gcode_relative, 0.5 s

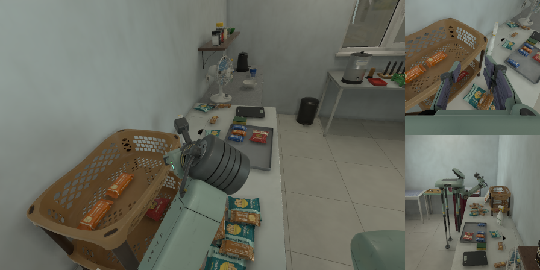R 577 -308 1306, 57 -62 -53, -74 -68 0, 49. Base. Camera 394 40 1627, 25 -79 -56, -96 -25 -7

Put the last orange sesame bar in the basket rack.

M100 (base) 0.0 -32.0 0.0
